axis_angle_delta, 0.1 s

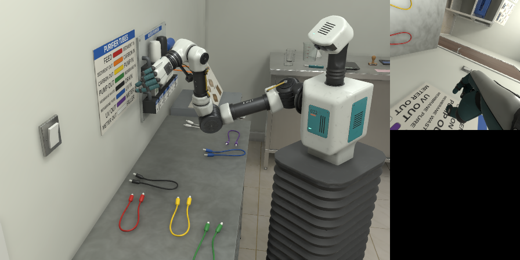R 581 -415 1255, 75 -53 -40, 52 84 -14, 17, tips 15 24 124, 15 69 126, 7 44 74, -10 40 66, -22 39 60. Base. Camera 1247 742 1668, -57 -72 -40, -78 62 0

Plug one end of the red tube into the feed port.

position: 0.0 0.0 0.0; rotation: -0.13 -0.99 0.09 0.1; gripper: 1.6; thumb: 0.0 0.0 0.0; index: 0.0 0.0 0.0; middle: 0.0 0.0 0.0; little: 0.0 0.0 0.0
base: 3.4 3.1 4.5
